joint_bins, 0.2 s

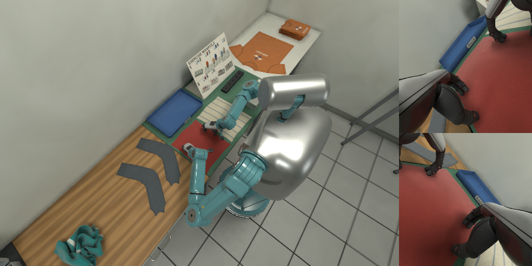R joints 65 15 -94 114 18 -93 86, 400 11 15, 1 -5 -100, 98 19 0, 51, tips 15 13 124, 21 80 125, 4 80 125. L joints 19 50 -40 132 18 -73 43, 405 213 15, 2 5 -100, -97 23 0, 51, tips 15 -14 124, 21 -80 125, 4 -80 125. Torso joints 286. Base. Camera 78 505 1064, 31 -37 -87, -78 -62 -1

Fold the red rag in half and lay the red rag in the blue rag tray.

128 128 128 128 128 128 128 119 128 133 128 128 124 128 128 123 128 128 128 128 128 128 128 128 118 128 123 128 128 132 128 128 132 128 128 128 128 128
